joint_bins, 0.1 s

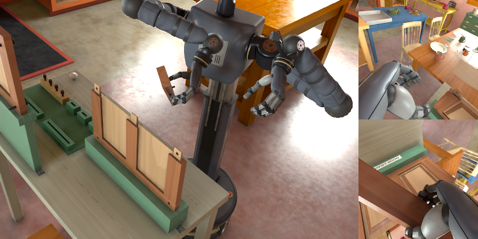R joints 119 3 -96 112 77 -98 7, 445 1 404, 58 -71 -40, 36 67 -65, 54, tips 15 11 125, 21 79 125, 4 79 125, -12 78 122, -27 80 109. L joints 63 70 -17 130 71 -98 107, 471 299 511, 47 -54 -70, -69 -72 9, 48, tips 15 -15 125, 21 -78 125, 4 -79 125, -12 -79 122, -27 -81 109. Torso joints 837. Base. Camera 1399 510 1194, -69 -33 -65, -51 86 10

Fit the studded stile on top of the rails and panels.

128 126 127 128 128 131 115 103 128 128 128 128 128 128 128 128 128 128 128 128 128 128 128 135 119 123 124 131 126 119 127 128 128 128 128 128 128 128 128 128 128 128 128 128 128 128 128 128 128 128
